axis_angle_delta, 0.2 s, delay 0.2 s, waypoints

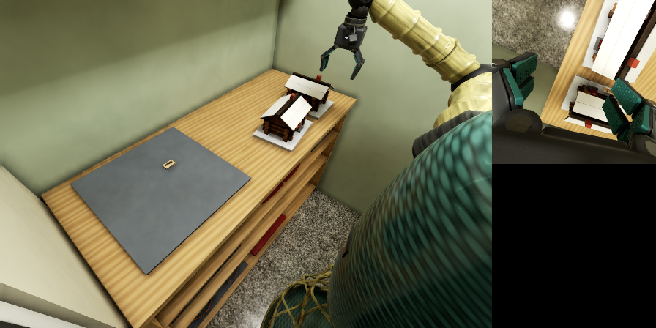R 385 -611 288, 0 1 -100, 100 -5 0, 100. Base. Camera 285 261 639, 33 -61 -73, -87 -50 3

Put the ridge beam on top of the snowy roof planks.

done
